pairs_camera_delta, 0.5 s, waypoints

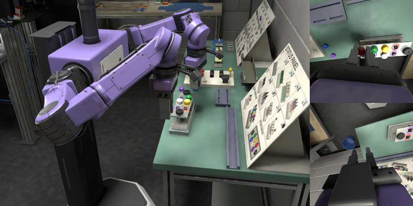R 36 26 951, 4 87 49, 25 -48 84, 28. L 158 -72 1243, 4 87 50, -50 45 -74, 23. Camera 672, -4 -87 -49

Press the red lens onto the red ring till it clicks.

R: position x=+0 y=+0 z=+0 rotation rx=+0.1 ry=-0.3 rz=-0.5 | L: position x=-43 y=+55 z=-93 rotation rx=-1.1 ry=-13.3 rz=-7.6 grip=-11
